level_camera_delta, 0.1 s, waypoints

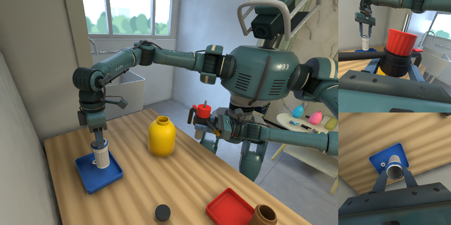R -207 361 414, -1 100 -1, 48 -1 -88, 43. L 147 345 543, -97 0 24, 24 0 97, 66. Base. Camera 534, 4 50 87, 100 -7 0

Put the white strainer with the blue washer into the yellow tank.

R532469525501488500494 L500499500499501500490 B500500500
